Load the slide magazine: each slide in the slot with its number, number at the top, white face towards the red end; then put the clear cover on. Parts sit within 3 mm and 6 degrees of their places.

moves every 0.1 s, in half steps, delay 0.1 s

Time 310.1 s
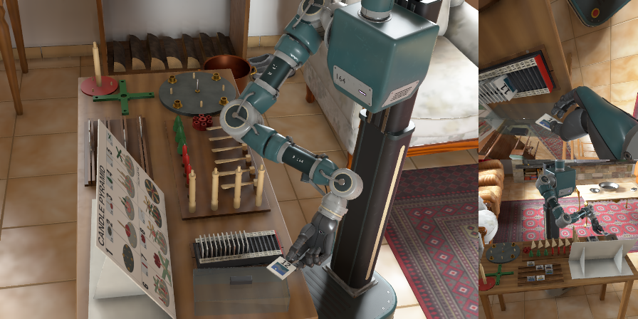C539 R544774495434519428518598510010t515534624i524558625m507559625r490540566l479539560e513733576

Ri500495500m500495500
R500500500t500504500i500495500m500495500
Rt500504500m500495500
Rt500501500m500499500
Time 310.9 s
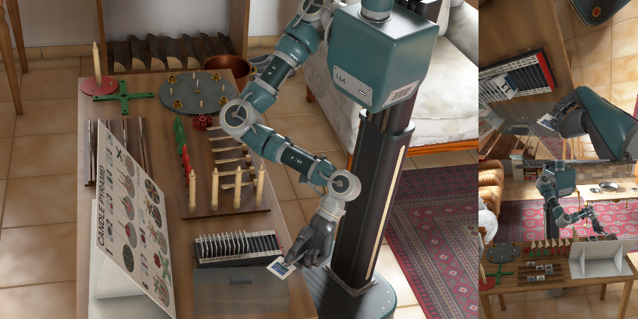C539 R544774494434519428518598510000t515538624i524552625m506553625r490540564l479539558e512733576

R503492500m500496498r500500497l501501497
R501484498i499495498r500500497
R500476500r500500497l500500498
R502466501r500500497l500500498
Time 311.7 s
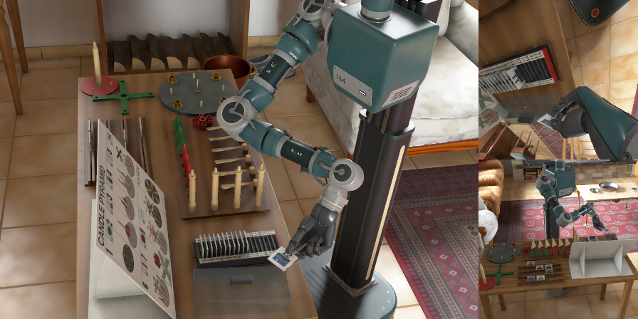C539 R544765494434519428518598510000t515538624i524551625m506553625r491541557l479541552e511730574

Rr499501499l500501499
hold
hold
R497484500504500498500r500502499
R493468499508500494500
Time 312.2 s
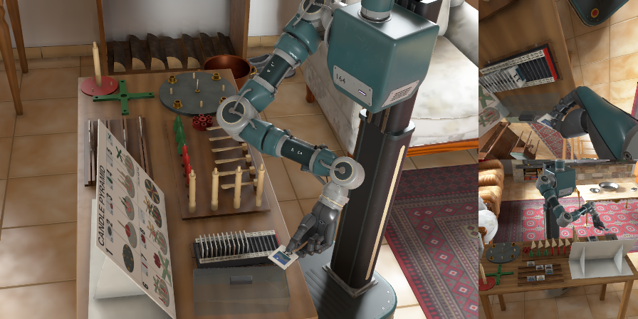C539 R544764494434519428518598510000t515538624i524551625m506553625r490542556l478542551e511729574

R484454500520500483500
R477450502531500471500
R475450505541508463500
R475456505543518458500e484454476
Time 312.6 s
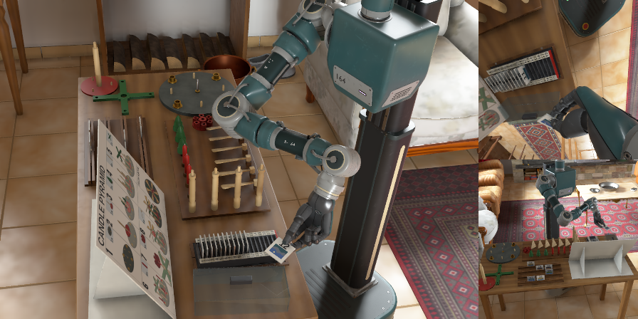C539 R541757495437536431529593523000t515538624i524551625m506553625r490543556l478542551e507725573

R482466503538532457500e480436468
R483472502533544460500e479430469
R485480503526554462500e479438478
R486482501519558464500e476440488
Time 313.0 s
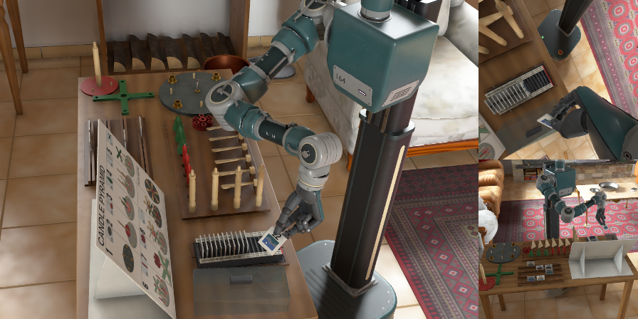C539 R536751497442570458560571537000t515538624i524551625m506553625r490543556l478542551e504714568

R485486503512560466500e473450501
R485490503508562468500e480480512
R485494506504562470500e485510524
R488494505501562470500
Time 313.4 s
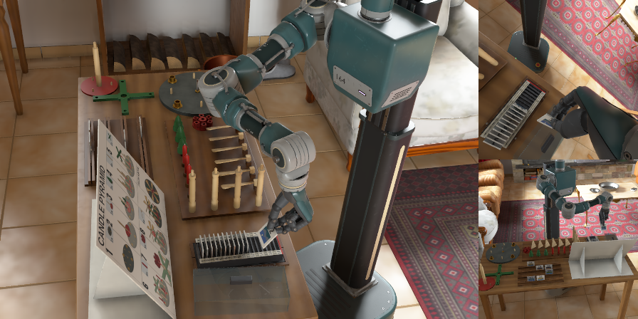C539 R533748498451587490586550512000t515538624i524551625m506553625r490543556l478542551e499705567

R488494505497564472500
R486496507495564475500
R485498509492564478500
R488498508489564478500
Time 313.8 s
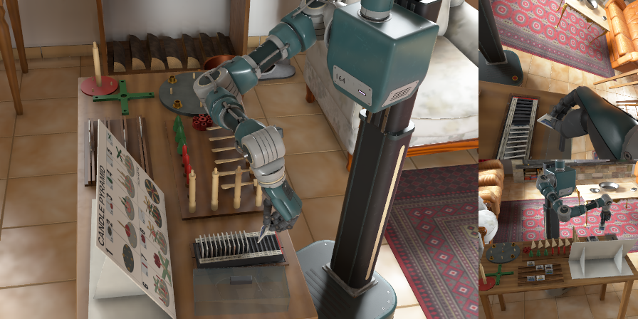C539 R531748500470595508590531470000t515538624i524551625m506553625r490543556l478542551e496711575

R490500510487566481500
R490500510486566486500
R490500510486566489500
R491500508485568490500
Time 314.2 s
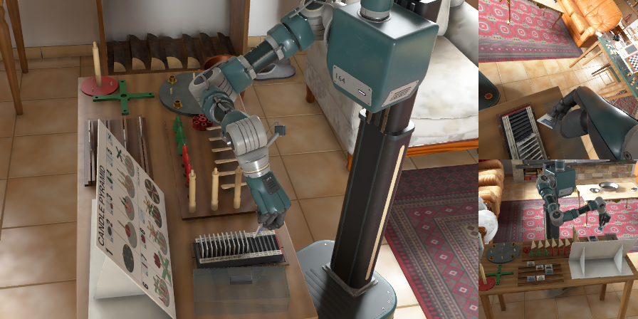C539 R528747502489599510569515430000t515538624i524551625m506553625r490543556l478542551e493718587

R492502509485568493500
R494502511487568494500
R494502511487568497500
R494504511488568498500
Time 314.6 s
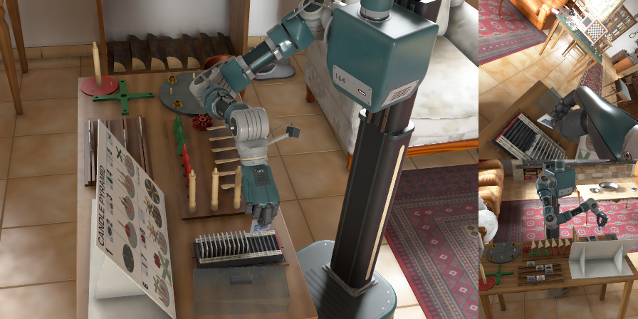C539 R526748504499600503528503404000t515538624i524551625m506553625r490543556l478542551e493725598

R497504510492568501500
R497504510493570502500t500509497i499497499m500497499
R498506509495570503500
R497508510497570503500
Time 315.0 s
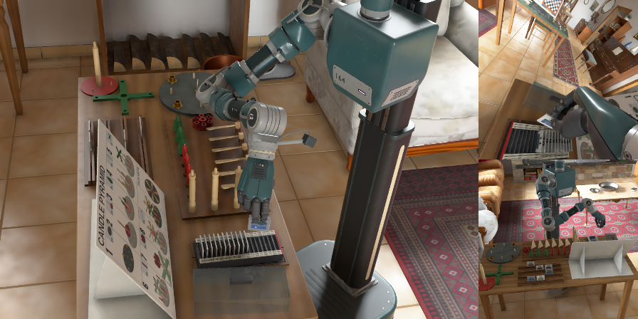C539 R525748506499600496479496402000t515538624i524551625m506553625r490543556l478542551e498732602

R497508510500570503500
R497508510502570501500
R497510510502568501500e536518457
R497512510502566501500e536514457
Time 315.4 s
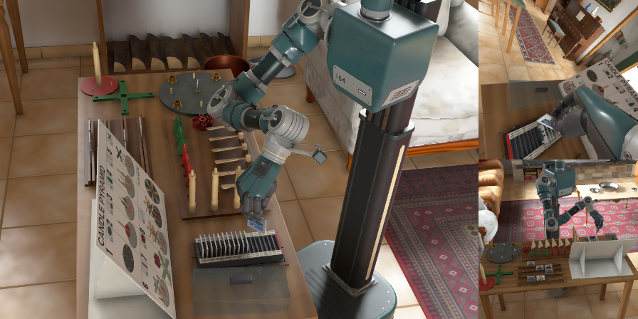C539 R523750508497600495434495425000t515538624i524552626m507553625r490543556l478542551e506738596

R501510508502554501500e525506464
R505508504502538501500e464450465
R500506503502530501500e408384460
R491508508502532501500e405362458
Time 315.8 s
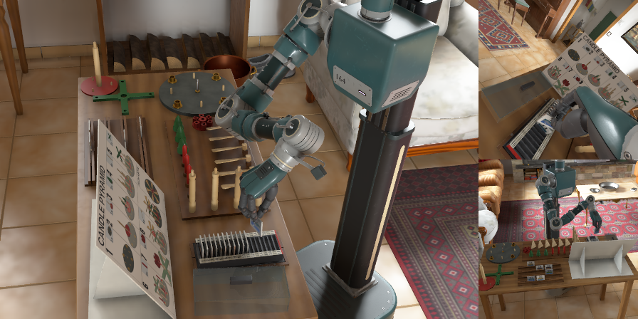C539 R523752510496600497411495455000t515538624i524552626m507553625r490543556l478542551e508737589

R493512512503534500500e439386460
R497520516503534500500e468418466
R500526516500530500500e484444476
R501526514500518500500e490470490
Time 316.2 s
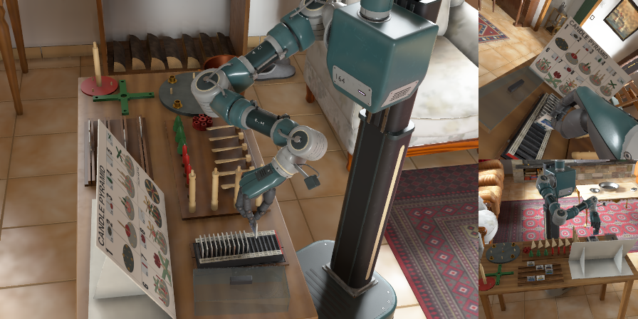C539 R521755512495600499403495477000t515538624i524552626m507553625r490543556l478542551e494714581

R502518510e494484498
Re494486498
R502502501e495486496
Re495482493
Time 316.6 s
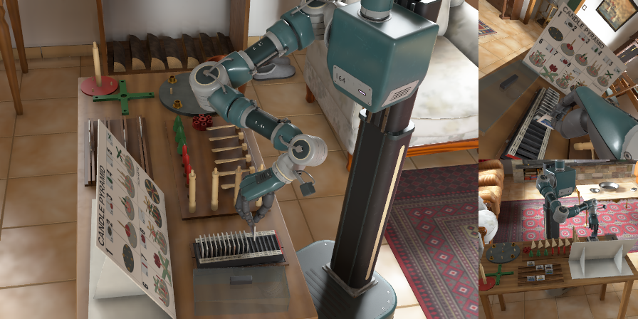C539 R521759514495600499401495485000t515538624i524552626m507553625r490543556l478542551e492709579

hold
hold
Rt502508497m499496498
hold
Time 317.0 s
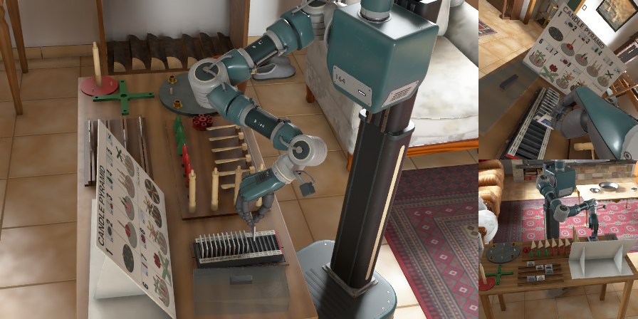C539 R521759514495600499401495484000t515538624i524552626m507553625r490543556l478542551e492707578

hold
R501514498499502504500
R501530496498502509500
R501536496
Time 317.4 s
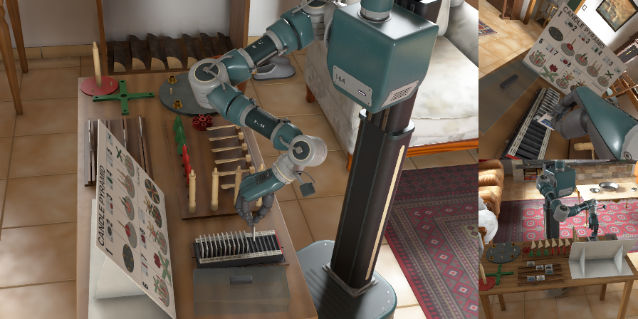C539 R521760514494600499401494485000t515538624i524552626m506553625r490543556l478542551e492707578

R501532498e507510498
R502530501e504508501
R503528500499500502500e504508501
R503522500
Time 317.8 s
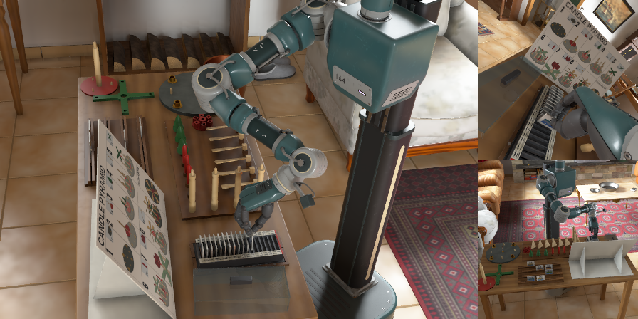C539 R521767514491600499401491485000t515538624i524552626m506553625r490543556l478542551e494710578

R503516500
hold
hold
hold
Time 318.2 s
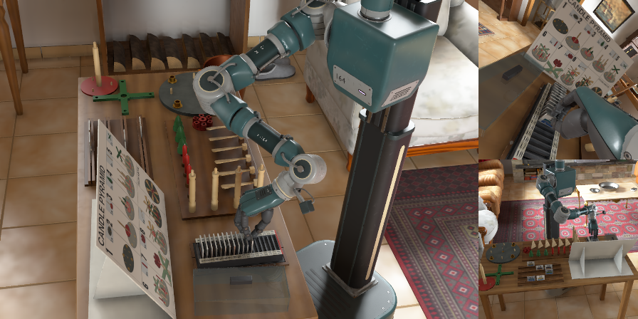C539 R521771513491600498402491485000t515538624i524552626m506553625r490543556l478542551e495711578

R503500500t500504499i500498499m500498499
R503502500t500501500i500499500m500499500
Rt500499500i500501500m500501500
Rt500499500i500502500m500502500
Rt500498500i500503500m500503500
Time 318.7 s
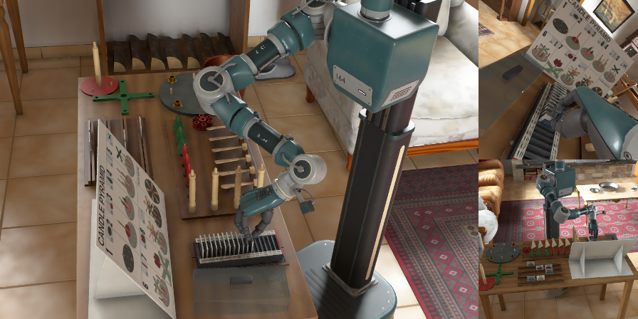C539 R521771513491600498402491485001t515537624i524552626m506553625r490543556l478542551e495712578

R500494500t500497500i500504500m500503500
R500480500t500492500i500512500m500509500r500498504l500498502
R500460500t500494500r500499503l501497503
R493436505i500507500r500498507l501498505e480464502
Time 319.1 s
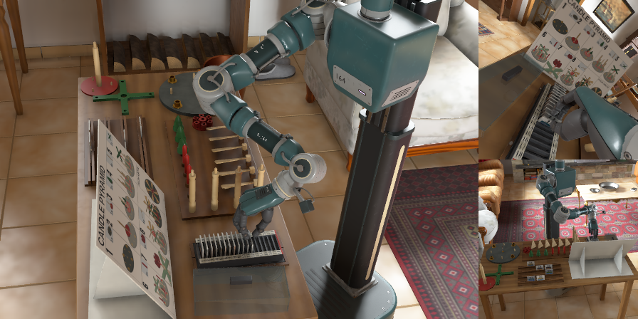C539 R521770513491600498402491485010t515533624i524558626m506558625r490543557l478541552e494711578

R483414512r500499504e466424503
R460400527m500501500r500500504l500500503e452382517
R438398540500502497500r500500502e445376548
R418412559r500500502l500500502e446406585
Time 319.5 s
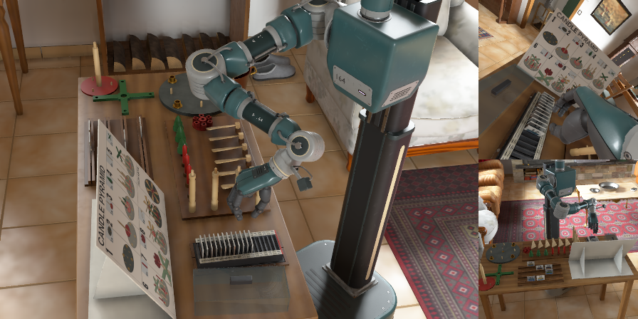C539 R517754516491600498402490485020t515529624i524565625m506564625r490541563l479539557e488696579

R407430571501500498500r500500502
R401450582r500500502l500500502
R400466586r500499501
R401480592500500500500r500499501e484476648
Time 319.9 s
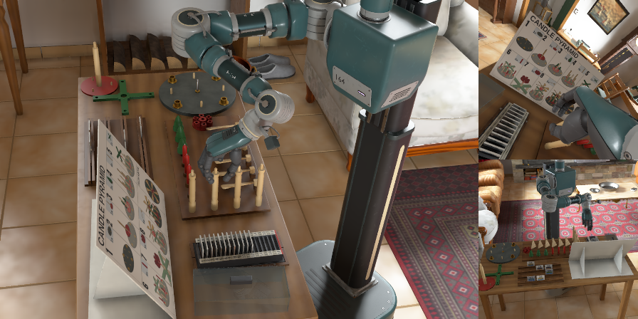C539 R497739530492600498401492485021t515529624i524565625m506564625r490541565l478539559e478681601

R404490597501500498500e497478651
R410500602e510488651
R415508606e524498647
R418516609e538502643
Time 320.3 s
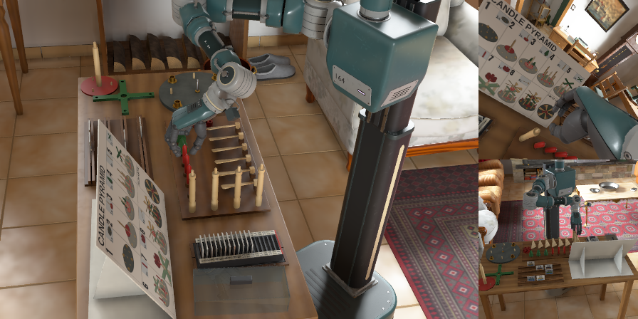C539 R477737550493600498401493485021t515529624i524565625m506564625r490540566l478539560e477677632

R423520612500500500500e550504637
R429524615e560508628
R434528617e567508617
R440536619500500500500
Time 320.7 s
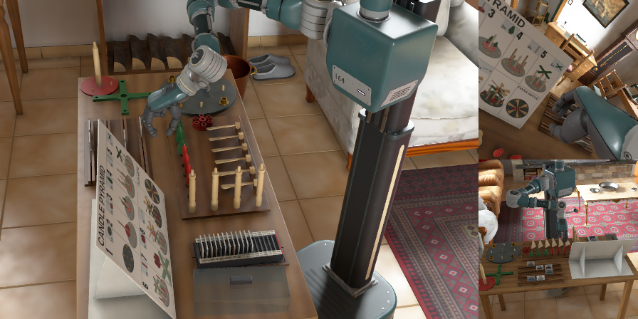C539 R460741573493600498401493485021t515529624i524565625m506564625r490540566l478539560e486678660

R446540622
R451544623503500500500
R456548622
R463556620
